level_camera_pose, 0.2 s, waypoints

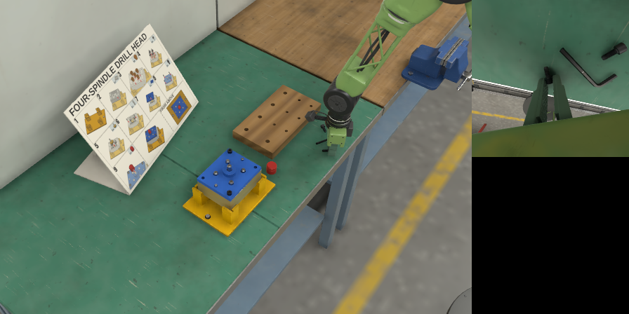R 291 1205 1066, 0 100 0, 13 0 99, 12. Base. Camera 1202, 0 75 66, 100 0 0
R573801517500600500513500599012 B500500500

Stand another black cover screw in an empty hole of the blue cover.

R572799516501600497515503599000
